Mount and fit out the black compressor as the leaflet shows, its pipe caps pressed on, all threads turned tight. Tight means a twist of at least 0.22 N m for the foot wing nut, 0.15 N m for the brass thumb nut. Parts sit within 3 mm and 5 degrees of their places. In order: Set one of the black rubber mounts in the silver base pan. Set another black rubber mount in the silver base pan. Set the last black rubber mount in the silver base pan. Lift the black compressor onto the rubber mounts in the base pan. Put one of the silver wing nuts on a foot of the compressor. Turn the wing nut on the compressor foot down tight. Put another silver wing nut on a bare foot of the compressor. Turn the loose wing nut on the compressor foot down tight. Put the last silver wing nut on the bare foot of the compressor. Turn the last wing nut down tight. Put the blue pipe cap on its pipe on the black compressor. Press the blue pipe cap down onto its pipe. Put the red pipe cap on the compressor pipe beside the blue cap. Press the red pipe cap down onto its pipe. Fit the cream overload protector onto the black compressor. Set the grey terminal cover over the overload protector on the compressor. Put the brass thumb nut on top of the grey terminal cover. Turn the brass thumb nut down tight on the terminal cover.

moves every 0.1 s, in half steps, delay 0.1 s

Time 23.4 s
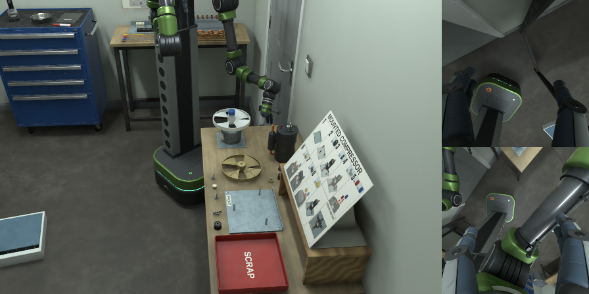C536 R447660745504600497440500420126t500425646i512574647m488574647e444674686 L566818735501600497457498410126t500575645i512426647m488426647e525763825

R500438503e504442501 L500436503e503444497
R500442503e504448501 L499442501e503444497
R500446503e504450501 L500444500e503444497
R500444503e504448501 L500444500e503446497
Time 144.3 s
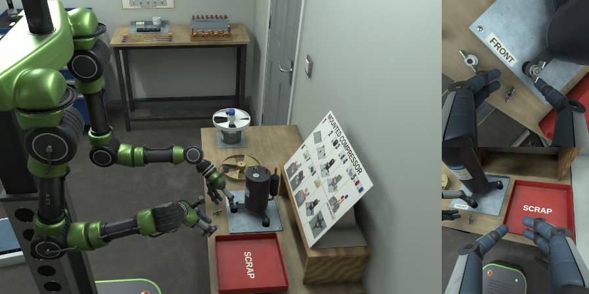C536 R493761491566571524534500406022t500480645i512519647m488519647e377734453 L505790552531595495569474433055t500540646i512467647m488467647e389737566

L495498526t500491499
L499498521t500489499
Lt500488499
L501500514t500486498
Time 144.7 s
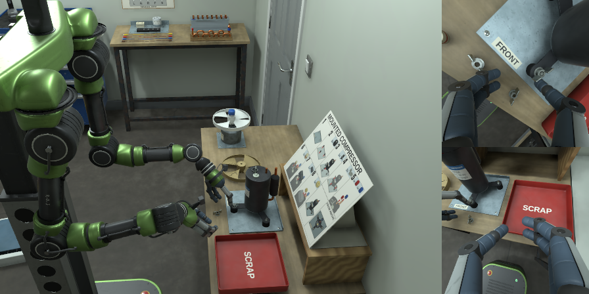C536 R493761491566571524534500406022t500480645i512519647m488519647e377734453 L505790554531595494569474432057t500541646i512467647m488467647e389737565

Lt500485498
Lt500484498
Lt500483498
Lt500481497
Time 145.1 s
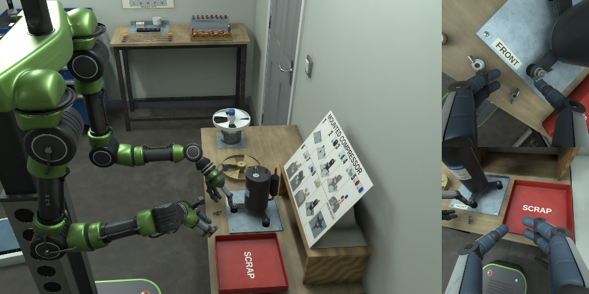C536 R493761491566571524534500406022t500480645i512519647m488519647e377734453 L505790554531595494568474432056t500541646i512467647m488467647e390737566

Lt500480497
L499498513t500480496
L497496500t500480496
L497490486t500487498i500503500m500503500
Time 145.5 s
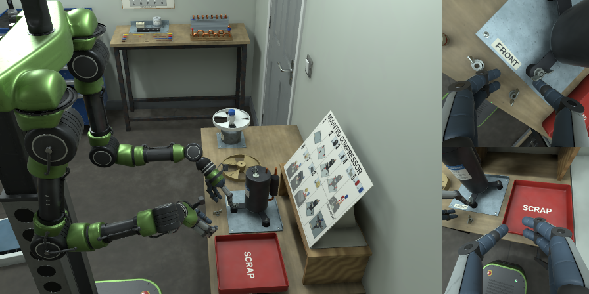C536 R493761491566571524534500406022t500480645i512519647m488519647e377734453 L505790554531595494568474432053t500538646i512467647m488467647e390737566

L495470485t500487499i500512500m500512500
L494450495500494500500t500488500i500512500m500512500
L489440512499484504500t500498500i500503499m500503499
L481444529496474510500t500487496i500510497m500510497
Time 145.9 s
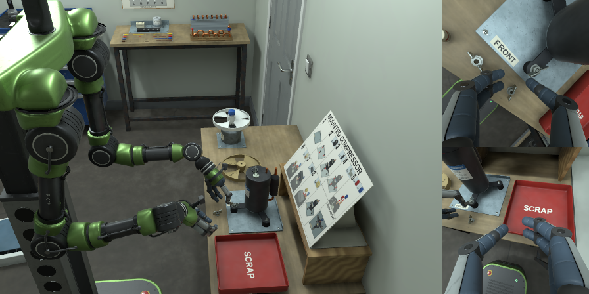C536 R493761492566571524534500406022t500480645i512519647m488519647e377734453 L505785552531595495570474433029t500523645i512477647m488477647e388737566

L475460542495464514500t500499501i500503500m500503500
L469474551494460516500t500494499i500505499m500505499
L465486552494458516500t500484494i500514496m500514496
L465494552494458516500t500498500i500501500m500501500
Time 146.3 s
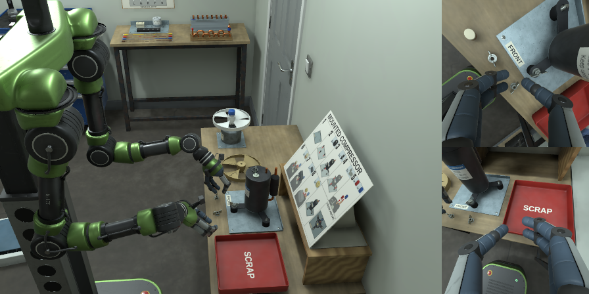C536 R493761492566571524534500406022t500480645i512519647m488519647e377734453 L501779559524597498584478450017t500517644i512482645m488482645e386737565

L471506546494460516500t500507503i500495502m500496502
L477518539492464514500i500492503
L487528526493470510500
L495534514496478507500
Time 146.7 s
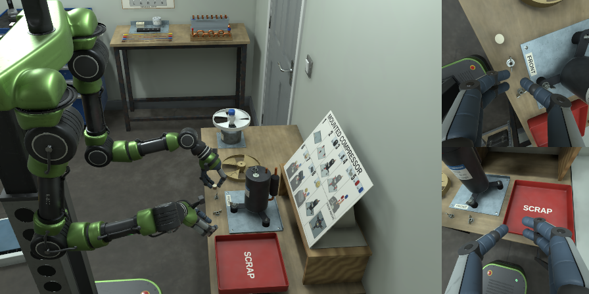C536 R493761492566571524534500406022t500480645i512519647m488519647e377734453 L496780567516599498594484471020t500519645i512481646m488482646e385737565

L500526506
L501514501499494501500
hold
hold
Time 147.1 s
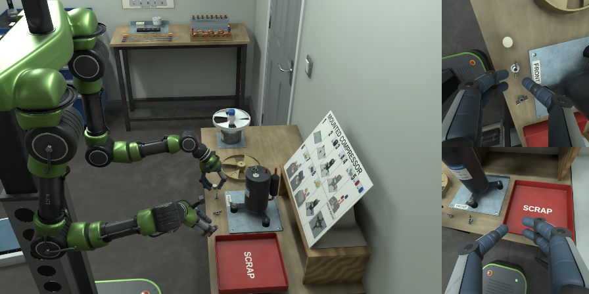C536 R493761492566571524534500406022t500480645i512519647m488519647e377734453 L496784568513599497597486478022t500520645i512481646m488481646e386737565

hold
L499512499
L501526499
L503542497
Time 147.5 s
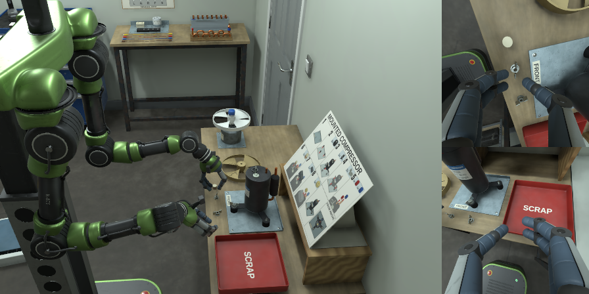C536 R493761492566571524534500406022t500480645i512519647m488519647e377734453 L496786568513599497597486479022t500520645i512481646m488481646e386737565

L506546497500498500500
L504544498
L503538500
L500524500
